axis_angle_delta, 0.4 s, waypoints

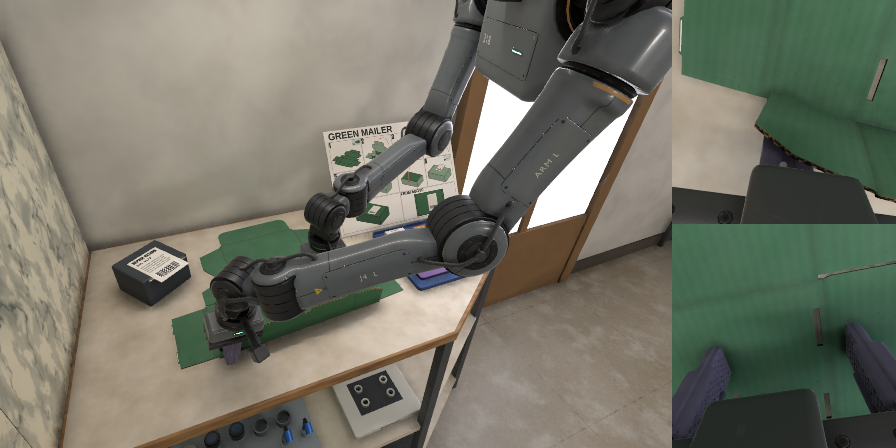R 405 33 816, 3 -7 -100, -91 -42 0, 94. L 582 241 820, 21 -10 -97, -89 -43 -15, 0. Base. Camera 411 726 1449, -4 -83 -56, -100 4 3

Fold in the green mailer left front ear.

right position: -0.3 -0.1 -1.5; rotation: -0.69 -0.23 0.69 0.8
left position: 0.9 -2.7 0.1; rotation: -0.28 0.95 -0.13 8.6
base: 0.0 0.0 0.0
